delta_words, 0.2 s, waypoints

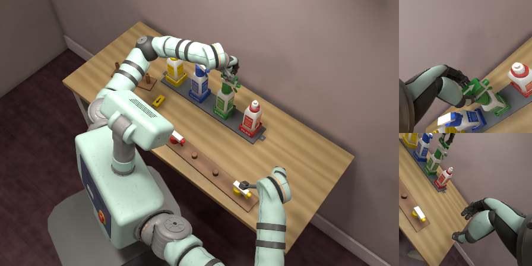R 222 1079 474, 0 100 0, 48 0 87, 40, tips 12 13 105, 20 65 106, 6 66 105. L 114 1118 928, 0 100 -1, -59 -1 -81, 23, tips 13 -22 104, 20 -57 105, 6 -58 105. Base. Camera 1385, 0 85 52, 100 0 0

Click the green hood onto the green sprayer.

R right 1 down 1 tipaway 0 open 1t500500500i500500500m500500500 L right 2 down 10 away 16 tipaway 1 ccw 3 close 14t501490498i499506499m500503499 B500500500
